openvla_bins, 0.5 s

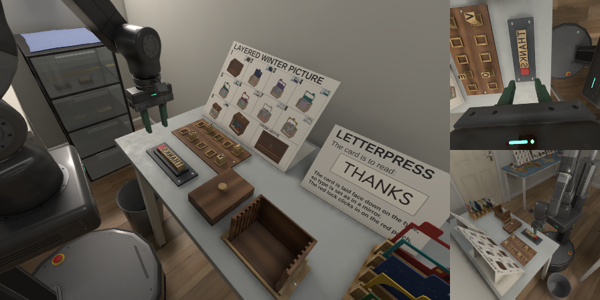R -201 -73 652, -2 77 64, -74 41 -53, 41. Base. Camera 1286, 6 -75 -66

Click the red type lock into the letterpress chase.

128 121 122 135 125 132 95 128 128 128
